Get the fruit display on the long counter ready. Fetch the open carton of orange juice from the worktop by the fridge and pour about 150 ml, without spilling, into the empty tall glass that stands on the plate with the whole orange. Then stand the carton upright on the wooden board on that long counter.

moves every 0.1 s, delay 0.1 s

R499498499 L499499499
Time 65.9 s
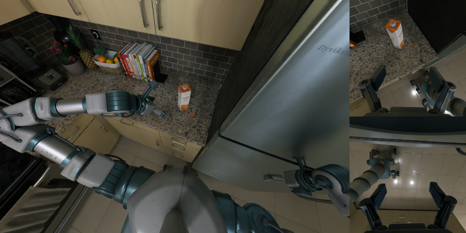C558 R619645258500600501596500473096e631593178 L484609335548573548566506425096e380570290 E516558

E494499
E479496
E457491
R499499499 E431486
E405481
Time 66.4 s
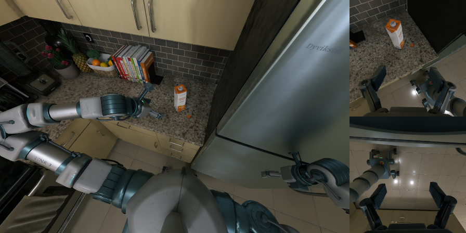C558 R618645263500600501597500477096e633593184 L480609334546573550569506428096e378570285 E514558

E381477
E361472
E344469
E332466
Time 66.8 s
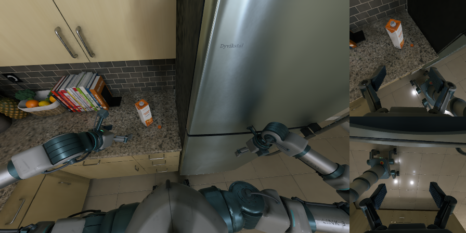C552 R591647311500600501597500526096e641594249 L435610309517573566595506469096e368572218 E486552

E324465
E322464
E323465
E330466
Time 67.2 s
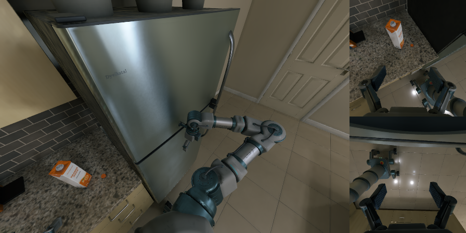C544 R514650347499600500554500584096e593597335 L400613241468573560591506541096e412575128 E443544

E341468
E357471
E377476
E400480
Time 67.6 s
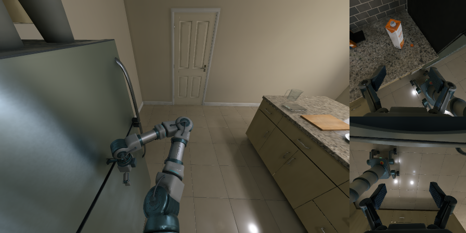C536 R434653324499600500487500599096e503601366 L417617169437573525543506590096e499578091 E403536

E426485
E454491
hold
hold
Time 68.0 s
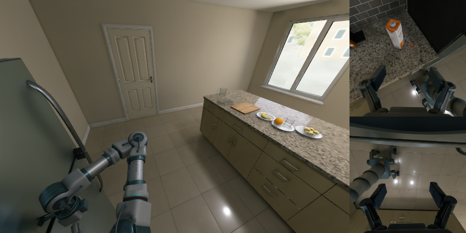C531 R404655292499600499452500588096e452602355 L443618141432573500507506600096e548580098 E382532

hold
hold
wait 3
E506500
E522502
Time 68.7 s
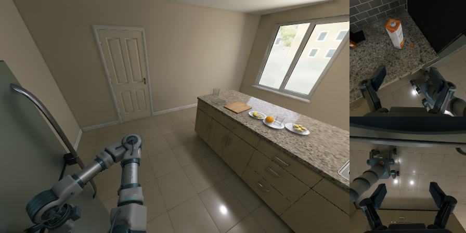C531 R402655289499600499449500586096e448603354 L446619139432573498504506600096e552580100 E380531

E545505
E571508
E596511
E619513
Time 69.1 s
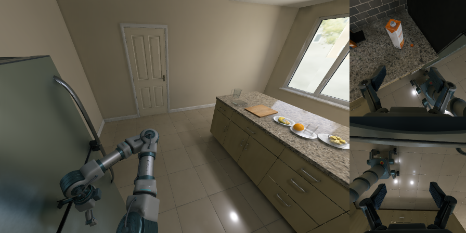C532 R417654308499600499468500595096e475602362 L430618153433573512524506597096e526580093 E392533

E640516
E657517
E669519
E677520
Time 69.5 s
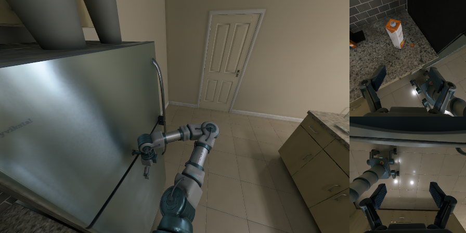C536 R478653343499600500527500596096e557600355 L401616208451573548574506566096e446578104 E426536

E680520
E679520
E673519
E662518
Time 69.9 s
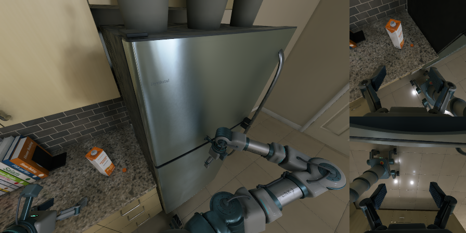C541 R566651329499600501586500550096e631598282 L417614285499573568600506496096e377576179 E470541

E647516
E628514
E606512
E581509
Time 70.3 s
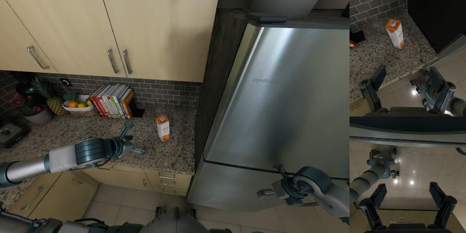C545 R613649273500600501600500490096e638597197 L467613326539573556578506438096e372575263 E506545

E554506
hold
hold
hold
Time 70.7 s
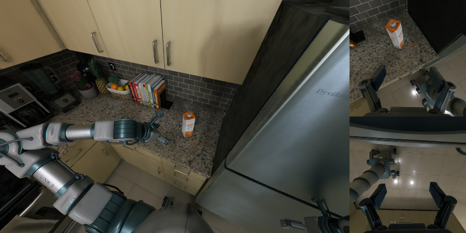C547 R620649247500600501595500467096e627596167 L490612332551573545562506422096e384574293 E520547

hold
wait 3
L498498500
L497498502500500499500
L494497508500500497500
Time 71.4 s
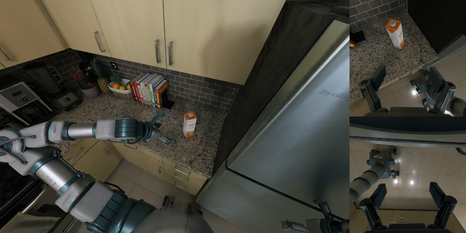C547 R621649246500600501594500467096e627596166 L491612332551573545561506421096e384574294 E520547

L490495514500499495500e490513495
L486495521501499494500e488517493
L482495526501499493500e485525494
L479497531501499491500e484533496
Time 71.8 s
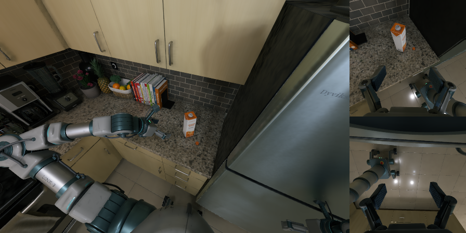C547 R620649246500600501594500467096e627596166 L487611338555570546562502422096e380580293 E520547

L476501535502499489500e484539495
L476507538502499488500e485546497
L477514539503500488500e489550499
L481521539503501489500
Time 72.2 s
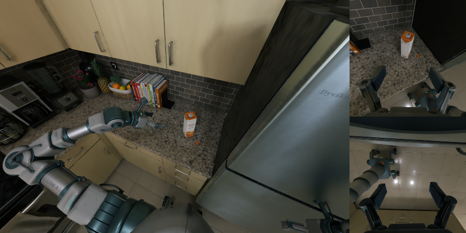C547 R621649246500600501594500467096e627596166 L477613355566558548562493422096e373597291 E520547

L488528537503503489500e500555507
L497536534504504490500e506558511
L509541529505505491500
L520544524505506493500e518552517
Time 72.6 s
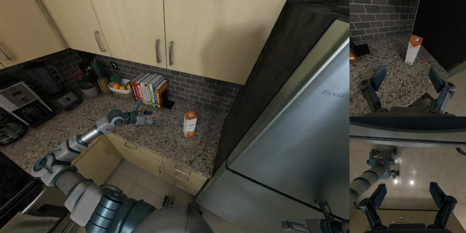C547 R621648246500600501594500467096e627596166 L473627371577545546556488418096e373620293 E520547

L529543519505507494500e523545519
L537542512505508496500e526541519
L543539506506508497500e528535520
L545534502507508498500e528528519
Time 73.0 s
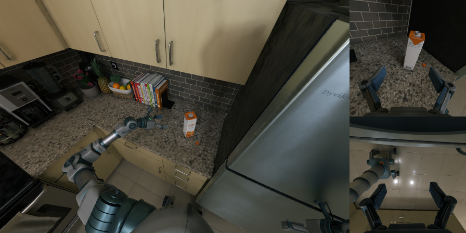C547 R621649246500600501594500467096e627596166 L486647378585536540546490412096e383641301 E520547

L543529498506508499500e528523518
L538523495505508500500e524517515
L531516494505506500500e520512512
L522510494504504500500e515508509
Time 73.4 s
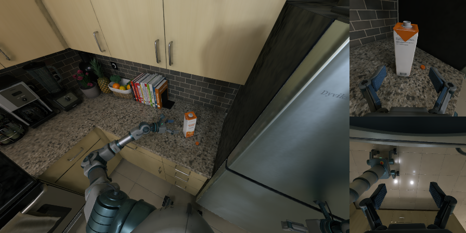C547 R620649246500600501594500467096e627596166 L504659378589532532534497406096e394652309 E520547

L512505496502503500500e509504506
L504501498
hold
hold
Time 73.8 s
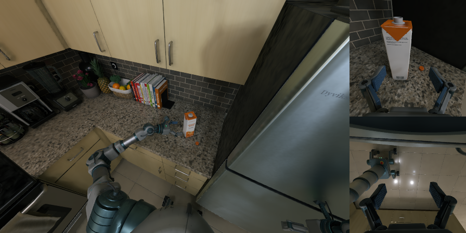C547 R620649246500600501594500467096e627596166 L509662377591531529531500405096e398654312 E520547

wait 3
L498497498
hold
L498498499
hold
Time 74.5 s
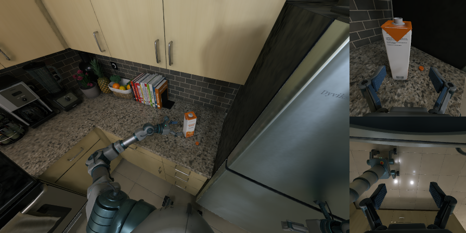C547 R620649246500600501594500467096e627596166 L509661377590531529531500405096e397653311 E520547

hold
L505500507
L512501515501500500500
L519502520
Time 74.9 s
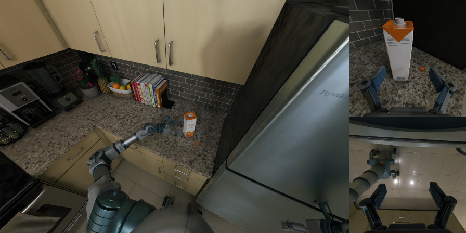C547 R621649246500600501594500467096e627596166 L510662379591531529531500405096e399654312 E520547

L523502520
L525501516
L523499512
L519499508
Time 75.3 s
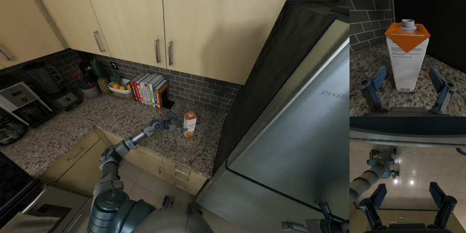C547 R620649246500600501594500467096e626596166 L520663387591531529531500405096e410657318 E520547

L513498505
L506498502500499500500
L501498500
hold
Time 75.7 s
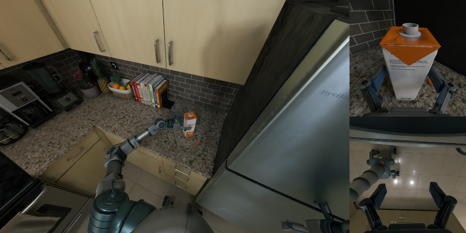C547 R620649246500600501594500467096e626596166 L525663389590531530531500405096e416658322 E520547

L498499499500500500464
hold
hold
hold
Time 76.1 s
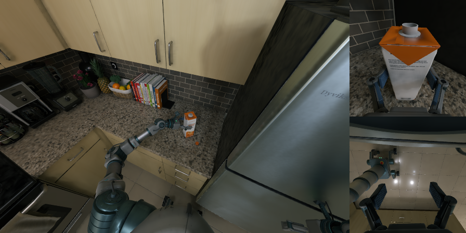C547 R620649246500600501594500467096e626596166 L525663389590531530531500405073e416658322 E520547

hold
hold
L499497499
L499490499
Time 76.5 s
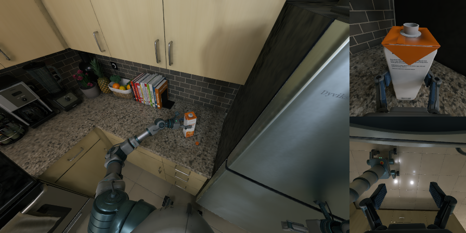C547 R620649246500600501594500467096e626596166 L525663389590531530531500405066e416658322 E520547

L498480498
L495467497
L491458495501500499500
L485454492
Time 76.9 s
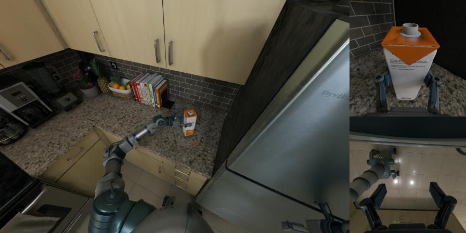C547 R620649245500600501594500467096e626596165 L524655388590532530531500405066e415655323 E520547

L479453489
L472456487
L467460485
L463466483
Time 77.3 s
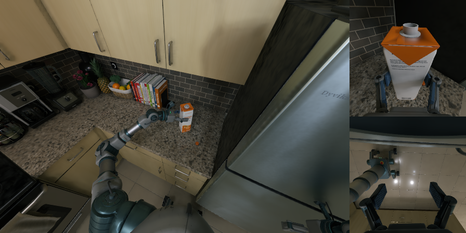C547 R620649245500600501594500467096e626596165 L515637384590532530532500405066e407647323 E520547

L461471481
L462478482
L465483484
L471487487
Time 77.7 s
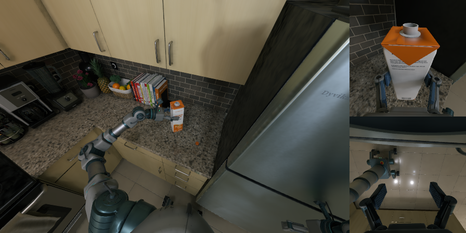C547 R620649245500600501594500467096e626596165 L500626377590531530532500405066e394639316 E520547

L479491490
L489494495
L496497498
L499497499501500500500
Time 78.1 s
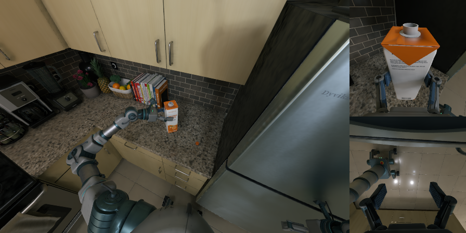C547 R621649246500600501594500467096e627596165 L492624374590531530532500405066e387635310 E520547

R500499499
B499500500
L500497498 B493501500
B482502500
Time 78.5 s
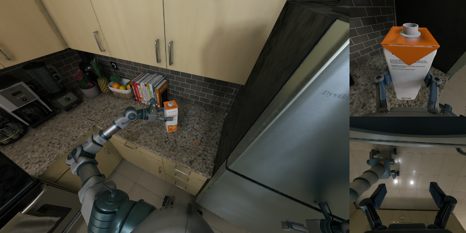C547 R620649245500600501594500467096e627596165 L492624374590531530532501405066e386634309 E520547

B469503500
B457503500
B447504500
B440505501
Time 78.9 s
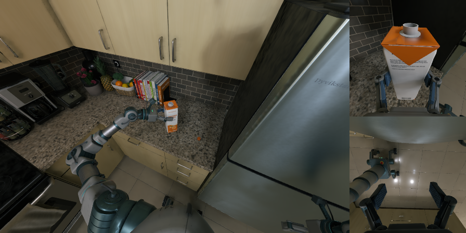C547 R620649245500600500594500467096e626596164 L492624373590532530532500405066e385634308 E520547

L498497498500500499500 B436505501
B436505500
B439505500
B444505501
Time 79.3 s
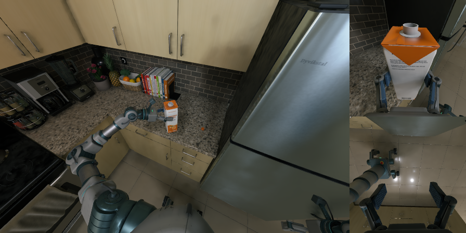C547 R620649246500600501594500467096e628596169 L492624374590531530532500405066e388634313 E520547

B452504501
B463503500
B475501500
B488500500
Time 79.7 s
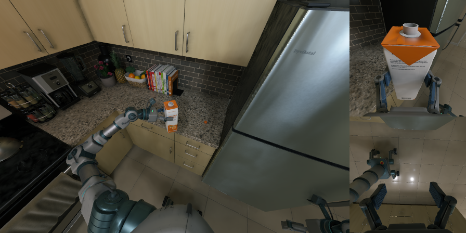C546 R621648246500600501594500467096e629596168 L493624375590531530532500405066e388635312 E520547

B492499493
B482498480
B467497464
B454497451
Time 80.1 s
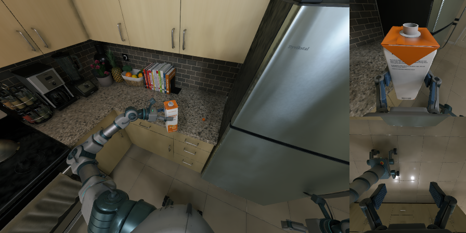C547 R620649244500600500594500467096e628596166 L492625373590532530531499405066e386635306 E520547

B446496443
B442496440
B445496442
B452497449
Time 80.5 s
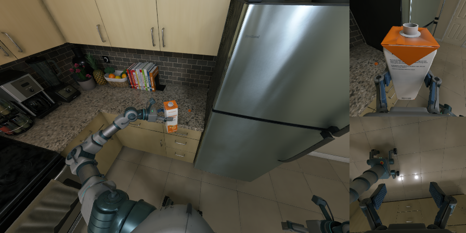C547 R620649246500600501594500467096e628596172 L492624374590531530532501405066e384634311 E520547

B464498462
B479499478
B493499490
B498496491
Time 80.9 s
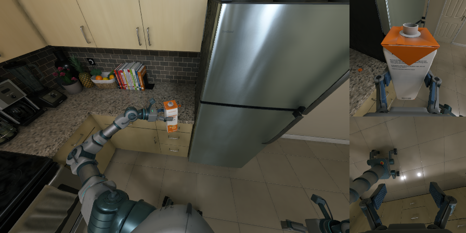C546 R620649247500600502594501467096e627597169 L492623375590531530532501405066e386635312 E520547

B496492482
B492487471
B488483460
B484480451
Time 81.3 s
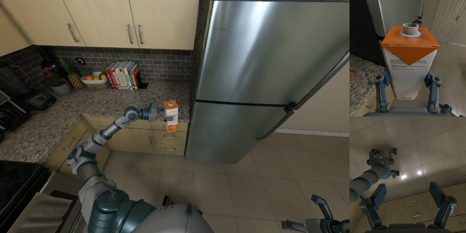C547 R621648245501600500594500467096e629596166 L493625373590531530531500405066e387635307 E520547

B481477442
B479475435
B477474429
B475473425
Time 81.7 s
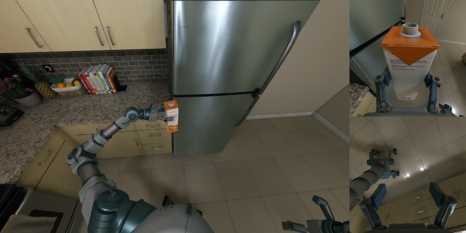C547 R621649245500600501594500467096e627596169 L493624373590531530531500405066e384635307 E520547

B474471422
B473470420
B473470419
B474470420
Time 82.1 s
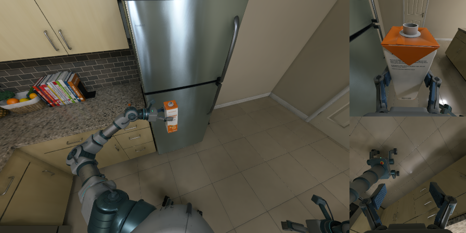C547 R620649245500600501594500467096e627596171 L492624374590531530531500405066e383634307 E520547

B476471423
B477473428
B478475434
B480477440
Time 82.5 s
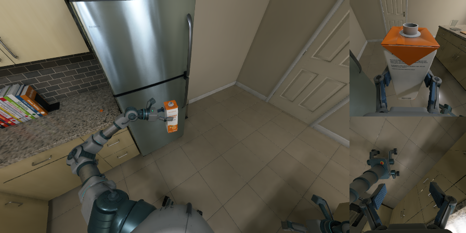C547 R620649246500600501594501467096e626596170 L492624374590531530531500405066e382635308 E520547

B484480448
B487483457
B490487467
B493491478
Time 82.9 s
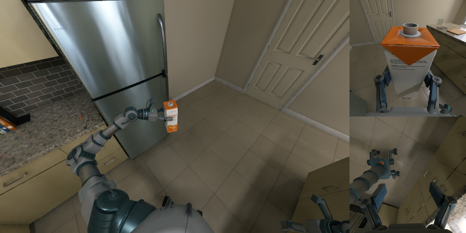C547 R620649246500600501594501467096e626596169 L492624374590531530532500405066e383635309 E520547

B497496489
B500498494
B504498491
B508495482
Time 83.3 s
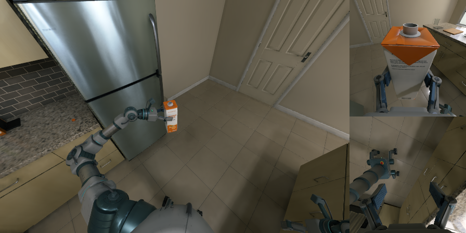C547 R620649246500600501594500467096e626596167 L491624374590531530532500405066e385635309 E520547

B512491472
B515487462
B519484453
B522482445
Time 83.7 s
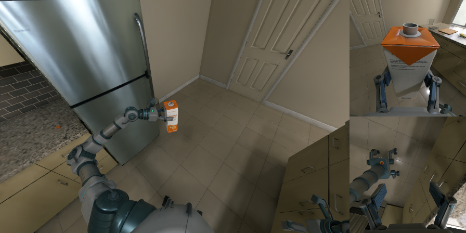C547 R622648245501600501594500467096e629596166 L493624374590531530531500405066e386635306 E520547

B524480438
B526479432
B529477427
B530476423
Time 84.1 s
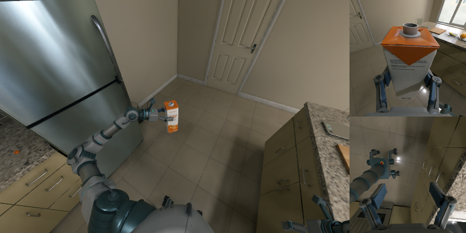C547 R621649245500600501594500467096e628596167 L493624374590531530531500405066e384635305 E520547

B531475420
B531474418
B532473418
B531473418
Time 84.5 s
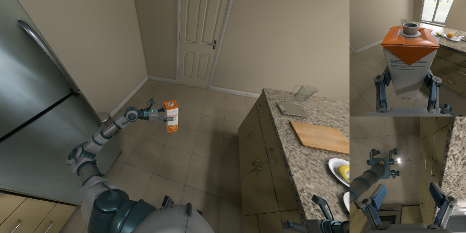C547 R621648245500600501594500467096e628596167 L493624374590531530531500405066e383635304 E520547

B531474420
B529476424
B528477428
B526479434
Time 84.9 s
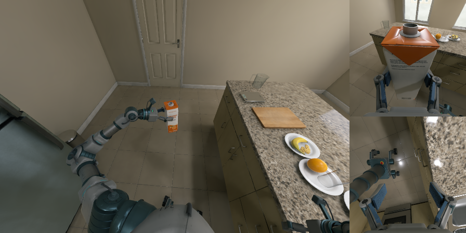C547 R621649245500600501594500467096e627596167 L492624373590531530531500405066e383635304 E520547

B523481440
B520483447
B518486455
B515489464
